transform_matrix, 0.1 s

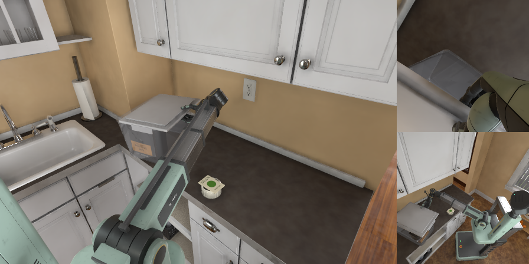R 764 -116 248, 48 88 0, 0 -1 -100, 16, tips 15 31 124, 22 61 125, 5 62 125, -12 62 122. Camera -299 -193 766, 85 0 -52, -2 -100 -4
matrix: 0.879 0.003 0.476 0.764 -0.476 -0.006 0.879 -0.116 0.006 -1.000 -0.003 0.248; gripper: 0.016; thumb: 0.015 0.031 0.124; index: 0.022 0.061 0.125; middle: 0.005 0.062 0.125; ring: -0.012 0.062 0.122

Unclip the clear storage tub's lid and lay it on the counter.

matrix: 0.879 0.001 0.476 0.762 -0.476 -0.004 0.879 -0.121 0.003 -1.000 -0.003 0.267; gripper: 0.001; thumb: 0.021 0.074 0.099; index: 0.019 0.035 0.113; middle: 0.005 0.050 0.119; ring: -0.012 0.055 0.120
